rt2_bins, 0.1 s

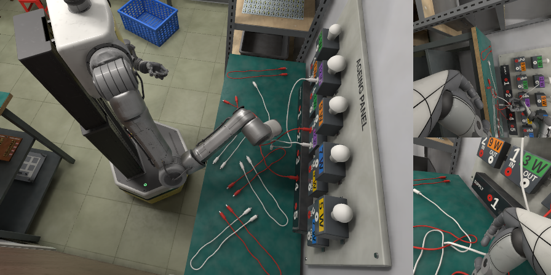R 541 -416 901, -2 21 -98, 100 7 0, 11, tips 17 31 122, 18 70 123, 7 47 80, -11 43 71. L 238 84 878, 10 -96 27, -90 3 44, 11, tips 16 -31 123, 18 -70 124, 7 -47 80, -11 -44 71. Base. Camera 140 -790 1868, 16 42 -90, 92 -39 -2

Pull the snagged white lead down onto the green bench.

0 128 128 128 128 128 128 229 128 128 128 128 128 128 128 128 128 128 128 128 128 128 128 128 128 128 228 128 128 128 128 128 128 128 128 128 128 128 128 128 128 128
